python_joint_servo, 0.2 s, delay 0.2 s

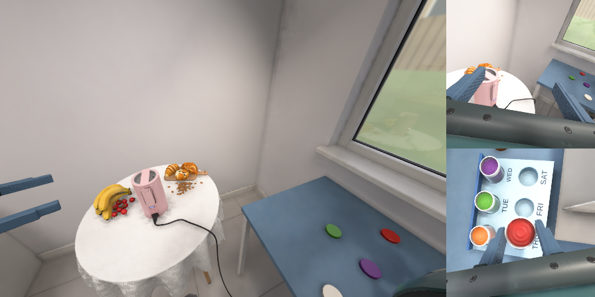R joints 14 117 -73 109 -96 53 154, 91 -618 891, -40 -24 -88, -52 85 0, 47. L joints 39 107 -57 118 14 37 -110, 417 322 1135, 62 -76 -19, -78 -63 -1, 110. Torso joints 436. Base. Camera 118 -17 1387, 84 -16 -51, -18 -98 0
right.servo_j([0.237, 2.036, -1.278, 1.909, -1.667, 0.934, 2.695])
right.gripper.move(0.047)
left.servo_j([0.688, 1.872, -0.993, 2.058, 0.244, 0.640, -1.922])
left.gripper.move(0.110)
torso.move(0.436)
base.move(0.000, 0.000, 0.000)

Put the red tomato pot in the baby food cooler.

right.servo_j([0.236, 2.040, -1.301, 1.907, -1.643, 0.921, 2.704])
right.gripper.move(0.037)
